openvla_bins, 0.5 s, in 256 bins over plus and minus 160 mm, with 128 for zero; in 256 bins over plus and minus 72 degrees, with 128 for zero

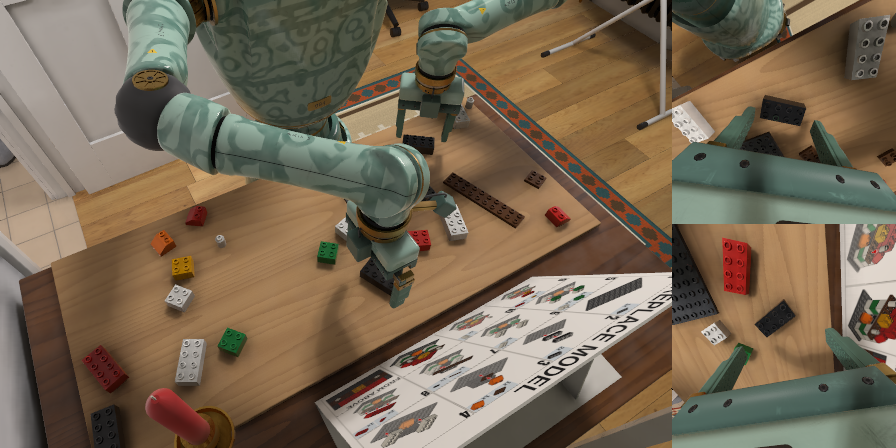R 60 67 686, 0 56 83, 48 72 -49, 110. L 171 -182 895, 0 57 82, 99 12 -8, 78. Base. Camera 1470, 0 -57 -82

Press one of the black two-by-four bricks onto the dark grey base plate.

128 128 128 128 128 128 255 126 137 144 128 128 128 181 128 128 128
